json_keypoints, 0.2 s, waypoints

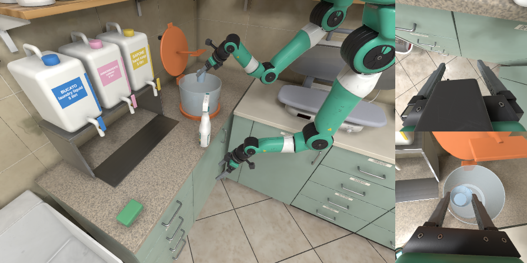R 506 -158 1170, 59 -30 -75, -45 -89 0, 51. L 329 200 828, 48 0 -88, 0 -100 0, 80. Base. Camera 311 777 1618, 17 -72 -68, -97 -23 1
{"right": {"points": [434.5, -121.5, 1259.2, 521.7, -126.3, 1169.6, 489.6, -189.6, 1169.8]}, "left": {"points": [271.8, 199.6, 933.4, 329.3, 149.5, 828.1, 329.3, 249.5, 828.0]}, "base": [0.0, 0.0, 0.000]}

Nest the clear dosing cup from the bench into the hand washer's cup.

{"right": {"points": [435.0, -151.7, 1208.2, 518.9, -158.0, 1116.0, 486.3, -218.3, 1115.9]}, "left": {"points": [271.6, 199.5, 933.4, 329.1, 149.6, 828.0, 329.1, 249.6, 828.0]}, "base": [0.0, 0.1, 0.000]}
